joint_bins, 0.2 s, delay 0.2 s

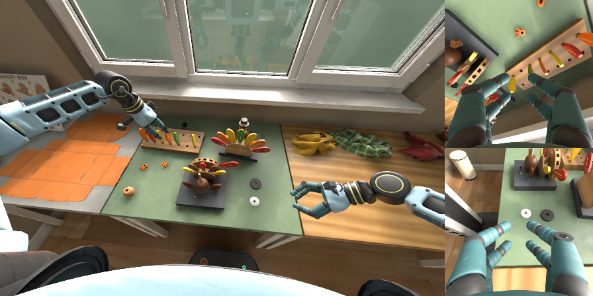R joints 76 95 -106 124 127 -49 1, 323 -231 134, 2 73 -69, 100 -1 2, 23, tips 19 -20 131, 19 20 131, -19 20 131, -19 -20 131. L joints 95 65 -97 97 -85 72 78, 531 297 212, 20 -19 -96, 68 73 0, 28, tips 19 22 131, 19 -22 131, -19 -22 131, -19 22 131. Torso joints 690. Base. Camera 128 7 634, 62 6 -78, 9 -100 0

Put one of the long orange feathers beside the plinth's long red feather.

128 128 128 128 128 128 128 53 128 128 128 128 128 128 128 128 128 128 128 128 120 118 125 117 102 110 176 63 128 128 128 128 128 128 128 128 128 128 128 128 128 128 128 128
